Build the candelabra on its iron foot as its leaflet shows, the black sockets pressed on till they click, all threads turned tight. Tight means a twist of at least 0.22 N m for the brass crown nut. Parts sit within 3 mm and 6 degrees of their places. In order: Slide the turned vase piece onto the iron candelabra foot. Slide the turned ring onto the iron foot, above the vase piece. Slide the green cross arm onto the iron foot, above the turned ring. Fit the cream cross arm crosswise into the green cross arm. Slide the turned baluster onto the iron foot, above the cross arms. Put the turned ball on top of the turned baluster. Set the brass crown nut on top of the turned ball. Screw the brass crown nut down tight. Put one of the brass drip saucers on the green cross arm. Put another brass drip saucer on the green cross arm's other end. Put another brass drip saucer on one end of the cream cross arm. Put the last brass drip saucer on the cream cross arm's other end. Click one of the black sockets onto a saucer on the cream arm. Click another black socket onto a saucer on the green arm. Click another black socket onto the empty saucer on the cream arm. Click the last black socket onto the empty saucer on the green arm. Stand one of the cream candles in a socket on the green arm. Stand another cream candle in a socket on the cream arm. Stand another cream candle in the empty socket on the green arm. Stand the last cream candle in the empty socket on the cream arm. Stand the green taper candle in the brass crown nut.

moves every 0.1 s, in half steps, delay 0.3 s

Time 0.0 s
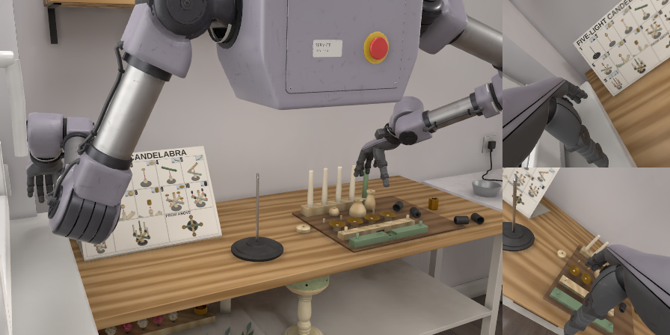C515 R587597586500600500458500591096t515488623i526605624m505606625r484606622l460602603e652517510 L387597527500600500542500409096t515512623i526395624m505394625r484394622l460398603e434567435

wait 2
Rr501490501l500498501
Rr504458494l505476507
Rr505437467l511447495
Rr503449447l512440467
Rr501478457l507462454
Rr500496479l501490466
Rr500499493l499502485
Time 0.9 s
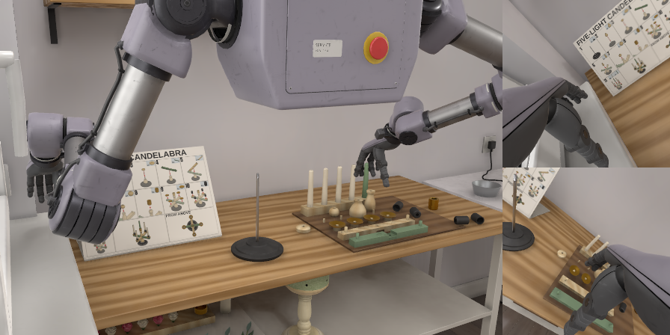C515 R587597586500600500458500591096t515488623i526605624m505606625r489550602l469560606e652517510 L387597527500600500542500409096t515512623i526395624m505394625r484394622l460398603e434567435

Rr500500495l500501494
R513510494498492490500t500503501i500497501m500496500r500501497 L514504489496502503500
R531528482498480474500t500507501i499493501m500493500 L534508472493504507500
R550544471495466460500t500510501i499490501m500490500l500500499 L556514450488506510500
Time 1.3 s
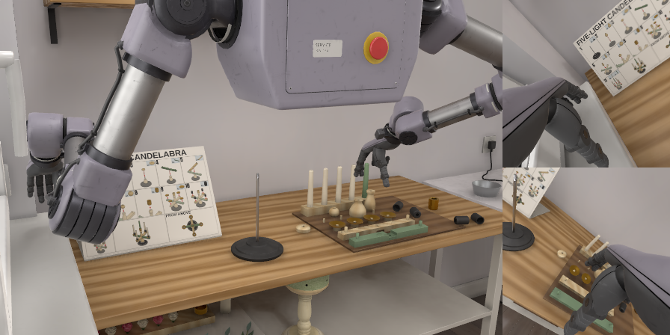C515 R587597586500600500458500591096t515488623i526605624m505606625r489539568l473538562e652517510 L387597527500600500542500409096t515512623i526395624m505394625r484394622l460398603e434567435

R558552462490456453500t500511500i499490500m500489500 L571516431484506511500
R562552459486450452500t500502500i500501500m500499500 L578516426485504509500
R563552455480444453500t500514501i500494501m500493500r500500498l500500499 L582514421485504505500
R557550454476442455500t500503500i500499500m500498500r500501500l500499500 L574510424484502503500
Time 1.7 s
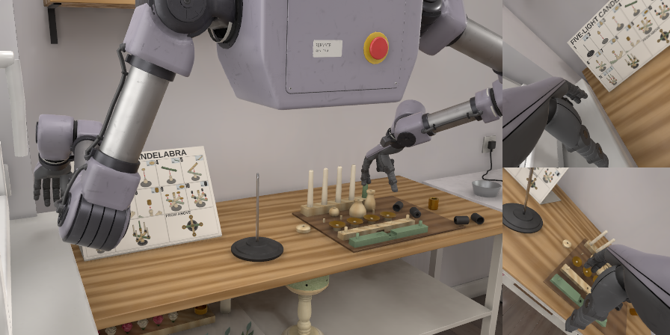C515 R596603581520598499444512582085t515497624i525596626m505598625r489540566l473538560e650524505 L395599519494600494539497408096t515512623i526395624m505394625r484394622l460398603e444570429

R555546454473440460500m500496500l500500501 L567506432488500500500
R551542455470440467500t500497499i500500499m500499500r500500501l500500501 L552504446489500498500
R549540455467438471500t500502500i500501500 L539502457491500497500
R545538456465438476500t501516500i500494500m500492499r500500498l500500498 L522500476
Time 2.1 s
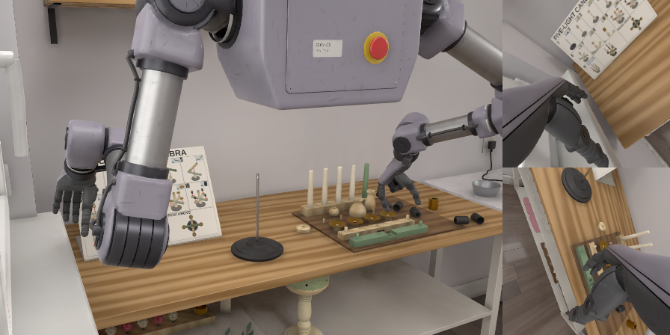C515 R610614572552586501426544550071t515505625i525592626m505592625r489540566l473537559e646534498 L411601503490598484538489408096t515512623i526395624m505394625r484394622l460398603e462571418

R545536454462436478500t500499500i500498500m500499500r500500499l500500499
R541534454461438484500r500500501
R539532455458438489500r500500501 L498500500
R539528457456440491500t500497500m500502500
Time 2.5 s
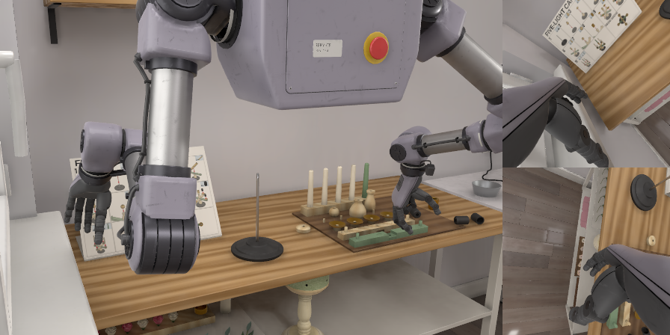C515 R621622562566575508425566502062t516512625i524590626m505587625r489540565l473537559e640542494 L418601495491597480538485409096t515512623i526395624m505394625r484394622l460398603e468570414

R537528455455440496500
R533526456453440500500
R533522454452442504500
R531520456450444507500
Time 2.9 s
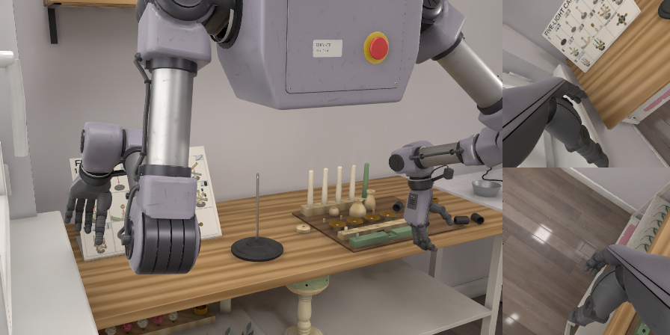C515 R629629553566573516441564450072t515503624i524590626m505590625r489540566l473537559e635548492 L418601495491597480538484409096t515512623i526395624m505394625r484394622l460398603e468570414

R531518456449446511500
R527518459452450514500 L500500500
R524514461454456516500
R519510468462466513500
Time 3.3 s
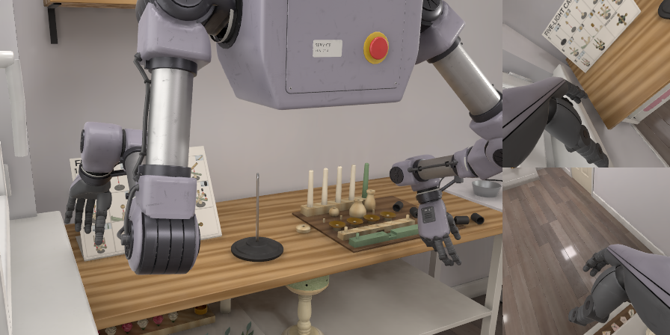C515 R636634543556582514470536412072t515504625i524590626m505590625r489540566l473537559e630553490 L418601495491597480538484409096t515512623i526395624m505394625r484394622l460398603e468570414

R512506478473478509500
R508504486485486505500
hold
R502500500498500500500
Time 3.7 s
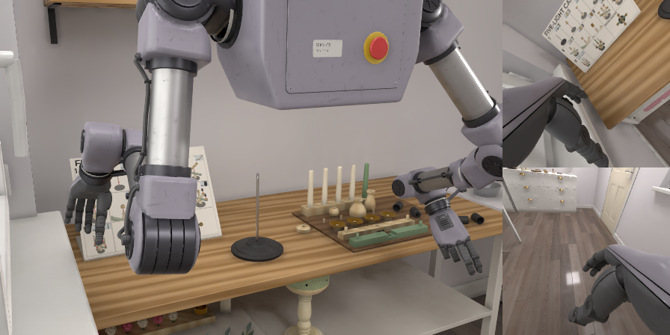C515 R640637535544590502496505400072t515504625i524590626m505590625r489540566l473537559e626556490 L418601495491597480538484409096t515512623i526395624m505394625r484394622l460398603e468570414

hold
hold
hold
R500496500 L500496500
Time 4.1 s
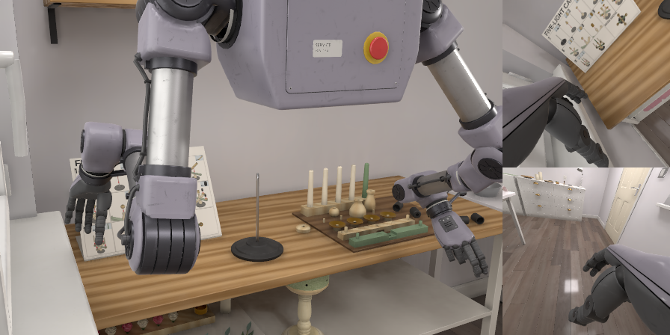C515 R640637534542591500500500400072t515504625i524590626m505590625r489540566l473537559e626557490 L418601495491597480538484409096t515512623i526395624m505394625r484394622l460398603e468570414

R500484500e500484498 L500484500e503484504
R500466500e498466498 L500466500e503466504
R500452500e502454500 L500452500e500456502
R500450500e508452499 L500450500e498458502
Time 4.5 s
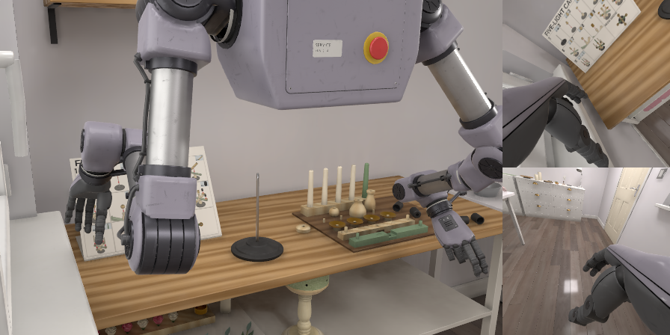C515 R640636534542591500500500400072t515504625i524590626m505590625r489540566l473537559e626555490 L418600495491597479538484409096t515512623i526395624m505394625r484394622l460398603e468569414

R500452500e506454499 L500452500e498460502
R500458500e500458500 L500458500e500460502
R500460500e500458500 L500458500e500460502
R500458500e500458500 L500458500e500460502
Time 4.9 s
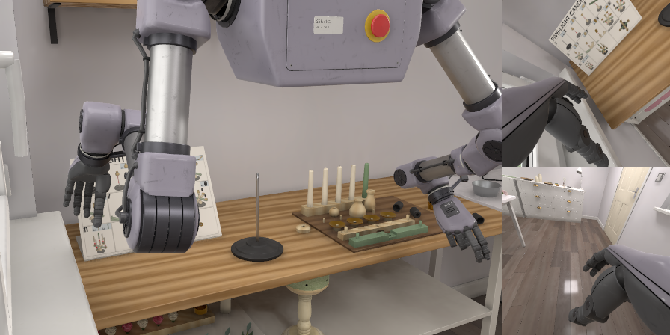C515 R640625534542591500500500400072t515504625i524590626m505590625r489540566l473537559e627545490 L418589495491597479538484409096t515512623i526395624m505394625r484394622l460398603e467560415

R500460500e498460500 L500462500e500460502
R500468500e490466500 L500470500e504458499
R500484500e488480500 L500484500e506470499
hold
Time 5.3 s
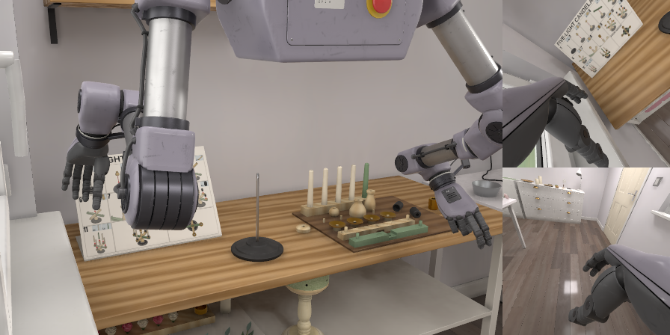C515 R640616534542591500500500400072t515504625i524590626m505590625r489540566l473537559e627537490 L418581495491597479538484409096t515512623i526395624m505394625r484394622l460398603e467552415

hold
hold
hold
hold
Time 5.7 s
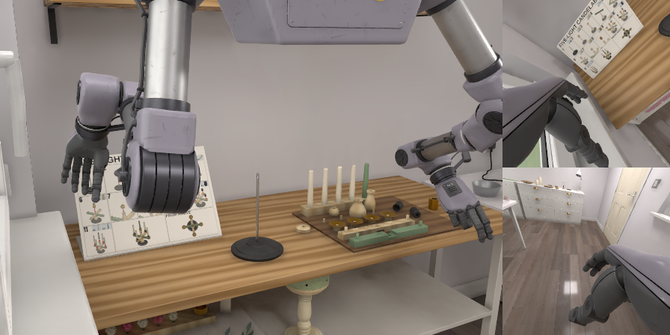C515 R640615534542591500500500400072t515504625i524590626m505590625r489540566l473537559e626534490 L418579495491597479538484409096t515512623i526395624m505394625r484394622l460398603e468548414

B499497505
B498489515
B496480529
B495471541
B493463552
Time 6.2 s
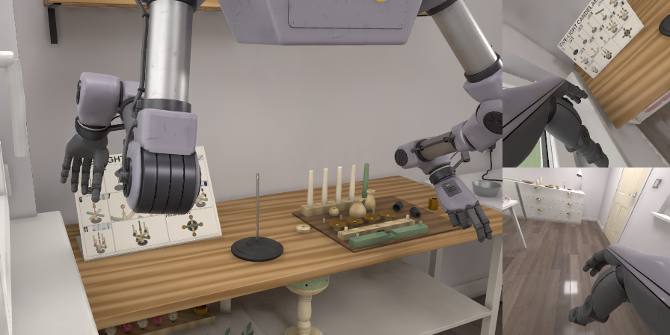C515 R640615536542591500502500400072t515504625i524590626m505590625r489540566l473537559e627534493 L419579493491597479539484409096t515512623i526395624m505394625r484394622l460398603e471548414

B492457561
B492451570
B492449573
B492446576
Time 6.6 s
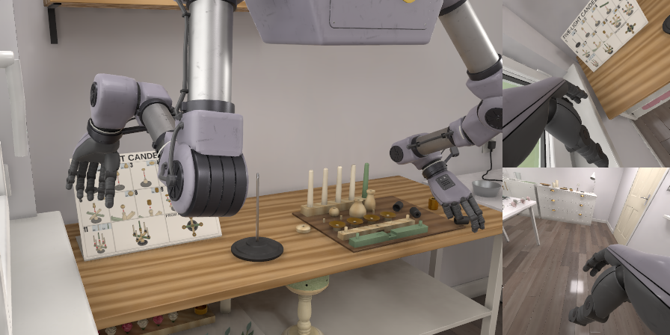C515 R642615556542591507516500401072t515504625i524590626m505590625r489540566l473537559e635534511 L430579482495597478552484416096t515512623i526395624m505394625r484394622l460398603e492548410

B492447576
B492448576
B492451571
B493455564
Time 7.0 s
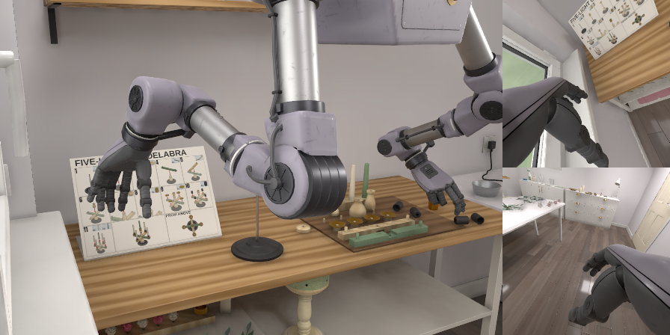C515 R639614587539591516538500407072t515504625i524590626m505590625r489540566l473537559e642534542 L449579467500598478570484430096t515512623i526395624m505394625r484394622l460398603e525548411

B493460556
B494468546
B495476536
B497485522
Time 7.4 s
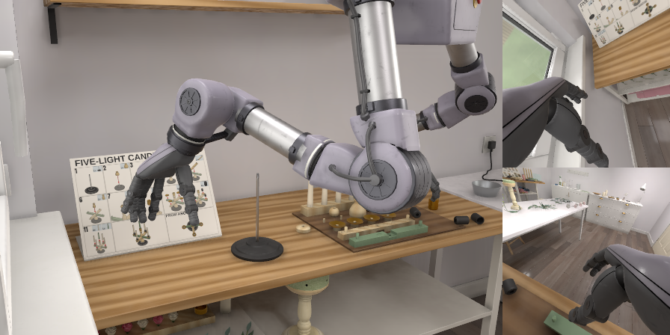C515 R631614613536591523555500416072t515504625i524590626m505590625r489540566l473537559e643534568 L467579458504598478582485445096t515512623i526395624m505394625r484394622l460398603e553548418

B499494510
B496496508
B490492517
B482484531
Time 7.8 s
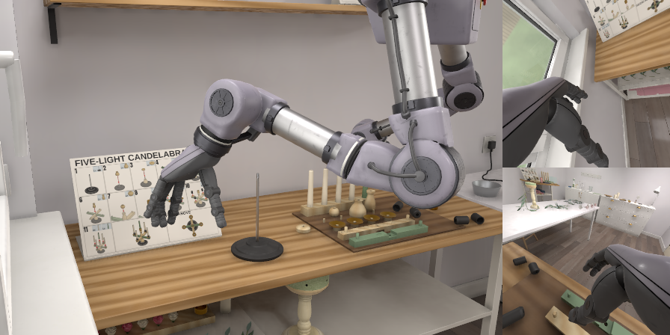C515 R626614622534591526561500421072t515504625i524590626m505590625r489540566l473537559e641534579 L475579456505597478586484451096t515512623i526395624m505394625r484394622l460398603e563548422

B476477545
B470472555
B466467564
B463464570
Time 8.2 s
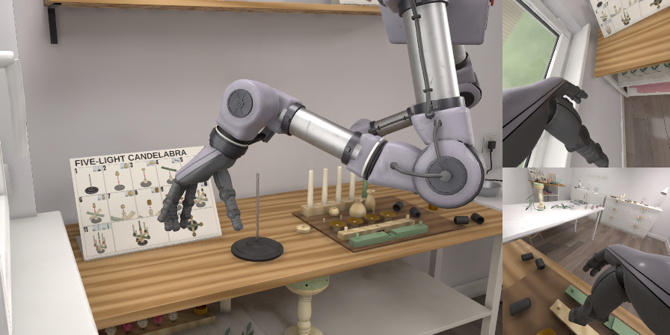C515 R623615627531591528567500426072t515504625i524590626m505590625r489540566l473537559e642534586 L486579449507597479590484458096t515512623i526395624m505394625r484394622l460398603e577548423

B460461576
B460460577
B460460577
B461462575
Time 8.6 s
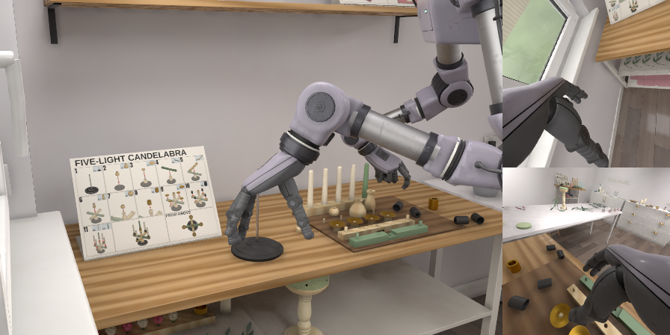C515 R616614640525591534581500441072t515504625i524590626m505590625r489540566l473537559e642534603 L517579437511598481596484477096t515512623i526395624m505394625r484394622l460398603e612548430

B464465568
B469470558
B474475550
B480481539
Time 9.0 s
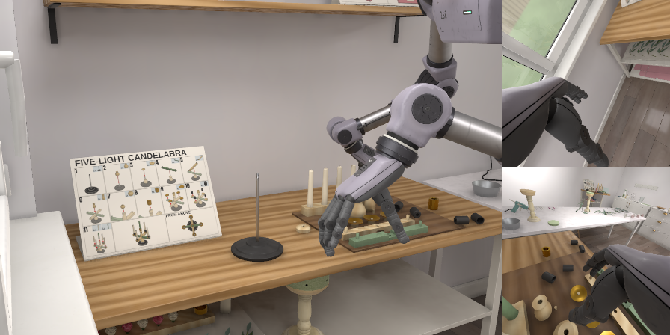C515 R605615651517591539592499460072t515504625i524590626m505590625r489540566l473537559e638534621 L553579432515598484599484499096t515512623i526395624m505394625r484394622l460398603e647548446

B486487527
B493494513
hold
hold
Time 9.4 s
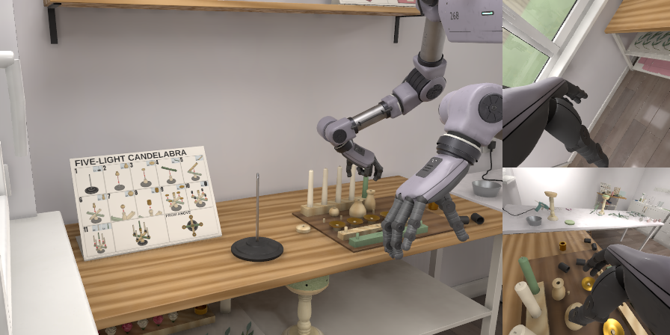C515 R597614657512591540596500472072t515504625i524590626m505590625r489540566l473537559e634534631 L572579433517598486598484511096t515512623i526395624m505394625r484394622l460398603e664548458

hold
hold
hold
R496534501
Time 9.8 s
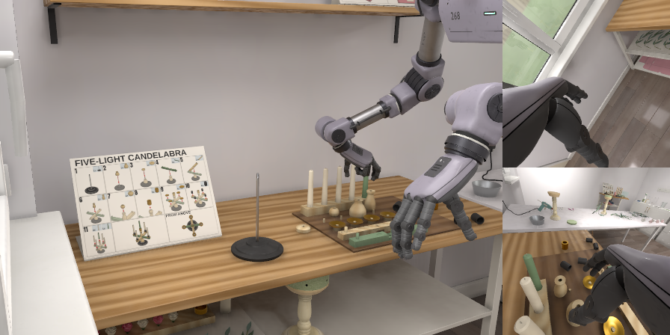C515 R596614657512591540596500472072t515504625i524590626m505590625r489540566l473537559e634534631 L573579433517597486598484511096t515512623i526395624m505394625r484394622l460398603e664548458

R492566499
R490574492
R493558493500496500500
R495534497
hold
